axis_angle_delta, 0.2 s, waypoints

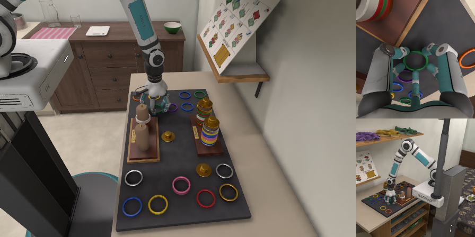R 470 170 862, 0 0 -100, 29 96 0, 55, tips 0 -35 147, 34 -11 146, 21 29 146, -21 29 146, -35 -11 146. Base. Camera 473 -573 1464, 10 73 -67, 99 -11 3

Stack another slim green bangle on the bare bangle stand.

position: -0.1 -0.4 2.4; gripper: 4.0; thumb: 0.0 0.3 -0.1; index: -0.2 0.0 0.0; middle: -0.1 -0.3 -0.1; ring: 0.2 -0.2 -0.1; little: 0.2 0.0 0.0
base: 0.0 0.0 0.0
